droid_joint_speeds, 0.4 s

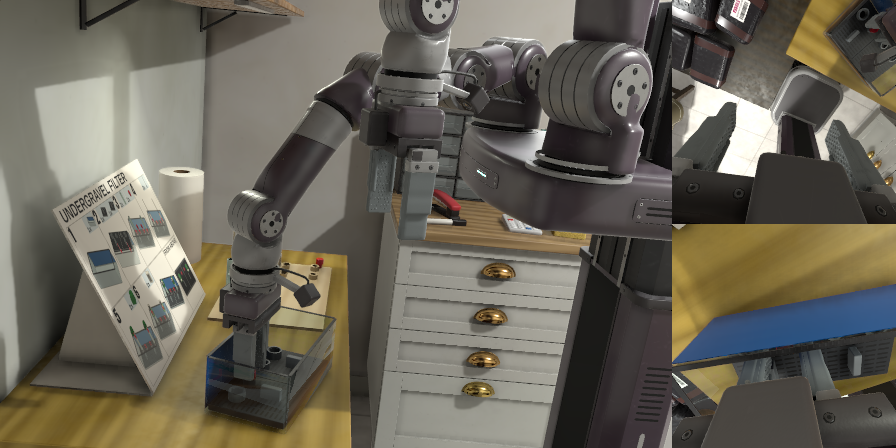R joints -39 98 -15 57 1 41 57, 464 141 47, -1 0 -100, -31 -95 0, 31. L joints 25 -1 28 122 0 31 -10, 303 302 333, -1 -1 -100, 25 -97 0, 94. Torso joints 779. Base. Camera 398 1010 519, -4 -96 -28, -100 2 9

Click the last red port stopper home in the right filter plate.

[0.02, -0.40, 0.03, 0.45, 0.00, -0.08, -0.02, 0.67, 0.00, 0.00, 0.00, 0.00, 0.00, 0.00, 0.00, 0.00, 0.000, 0.000, 0.000, 0.000]
